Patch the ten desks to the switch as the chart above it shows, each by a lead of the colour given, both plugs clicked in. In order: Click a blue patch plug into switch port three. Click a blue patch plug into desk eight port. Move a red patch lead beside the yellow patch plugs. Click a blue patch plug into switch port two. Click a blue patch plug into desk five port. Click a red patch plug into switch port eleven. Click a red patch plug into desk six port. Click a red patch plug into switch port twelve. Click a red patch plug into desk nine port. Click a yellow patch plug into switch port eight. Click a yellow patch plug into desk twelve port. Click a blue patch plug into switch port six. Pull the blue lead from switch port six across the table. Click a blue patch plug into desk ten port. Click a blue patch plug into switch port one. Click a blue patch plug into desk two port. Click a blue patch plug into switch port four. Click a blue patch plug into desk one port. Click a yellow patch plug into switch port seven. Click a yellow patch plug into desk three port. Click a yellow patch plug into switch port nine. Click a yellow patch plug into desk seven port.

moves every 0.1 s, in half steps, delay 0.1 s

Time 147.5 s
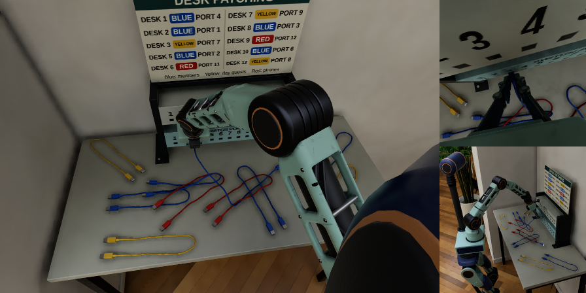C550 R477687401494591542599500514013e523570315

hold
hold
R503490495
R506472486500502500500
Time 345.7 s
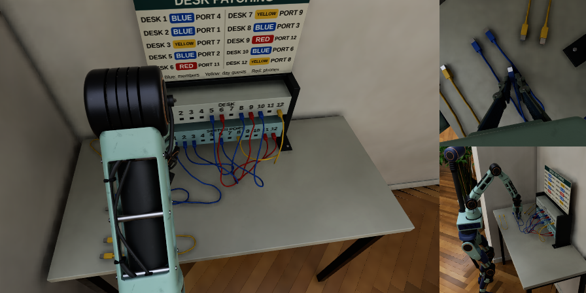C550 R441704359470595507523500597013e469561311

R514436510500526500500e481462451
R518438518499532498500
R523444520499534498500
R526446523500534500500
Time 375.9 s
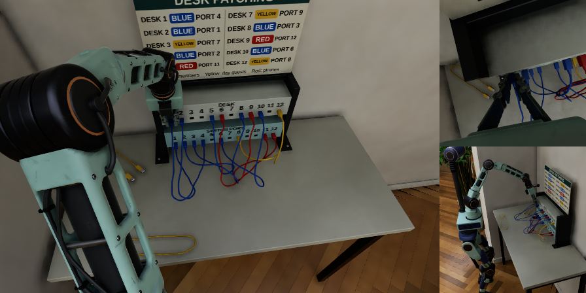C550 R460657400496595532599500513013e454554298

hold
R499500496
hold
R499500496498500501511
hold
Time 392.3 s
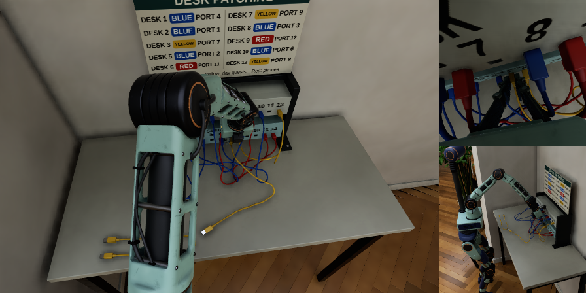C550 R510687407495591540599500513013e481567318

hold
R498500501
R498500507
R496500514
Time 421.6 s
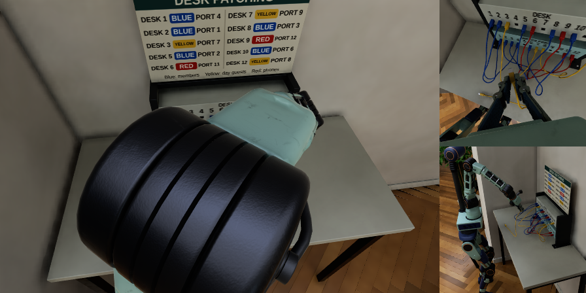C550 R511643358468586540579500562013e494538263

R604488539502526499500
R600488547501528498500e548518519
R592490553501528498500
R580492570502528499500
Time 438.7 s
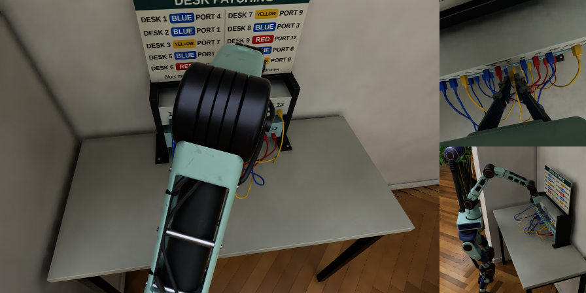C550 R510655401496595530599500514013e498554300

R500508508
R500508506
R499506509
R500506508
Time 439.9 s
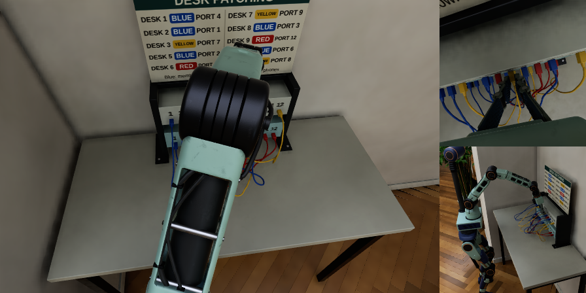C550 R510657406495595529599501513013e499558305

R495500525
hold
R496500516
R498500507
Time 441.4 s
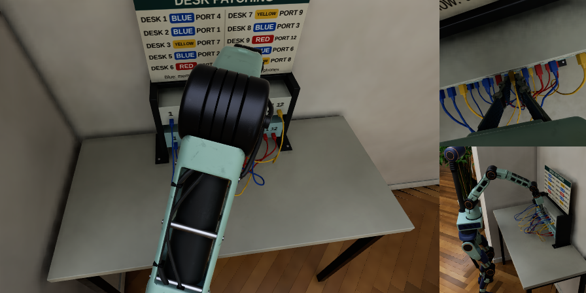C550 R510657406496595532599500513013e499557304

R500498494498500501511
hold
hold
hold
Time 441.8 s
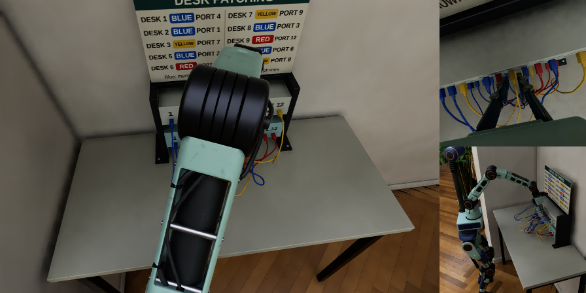C550 R510657405496595531599500513024e499557304

R501492496
R501472489
R503452474498500499500
R507440456493500498500
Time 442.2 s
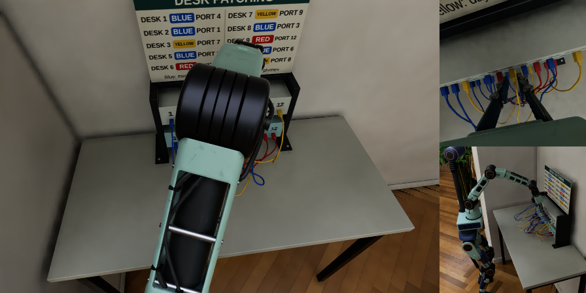C550 R510651403496595531599500513024e498554300

R510442438489500499503
R510452424487500500500
R510464417487500498523
R511474419487500498500
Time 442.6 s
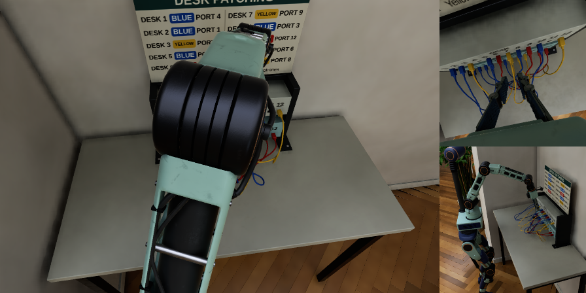C550 R512640387497597523599500513033e495546289

R510480430489500499500
R509484447492500500500
R505490467
hold
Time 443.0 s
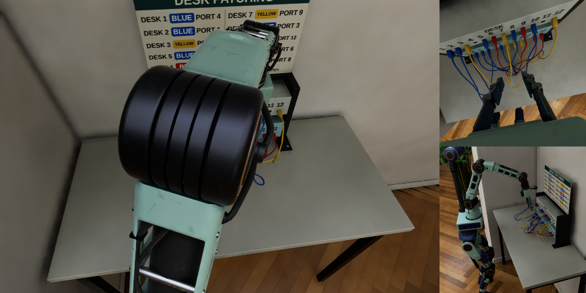C550 R514636375497598518599500513050e493543282

R501500498498500499500
hold
hold
hold
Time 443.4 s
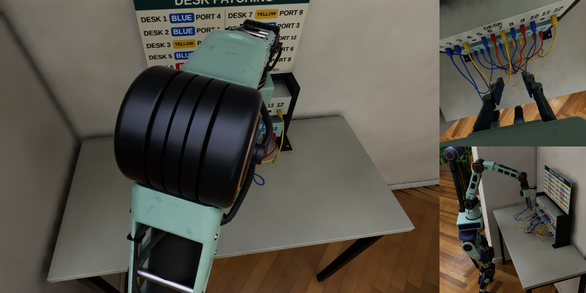C550 R514636375498599517599500513050e492543281

hold
hold
hold
hold
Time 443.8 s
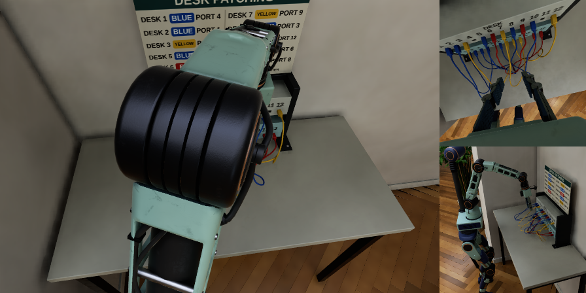C550 R514636375498599517599500513050e492543281

hold
hold
hold
hold
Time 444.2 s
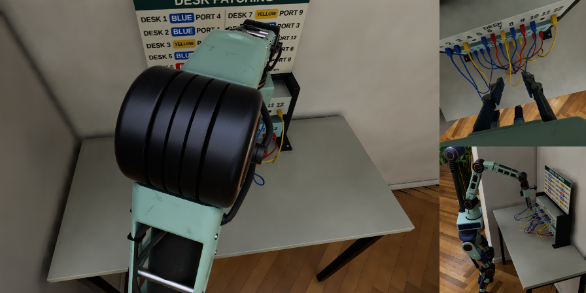C550 R514636375498599517599500513050e492543281

done
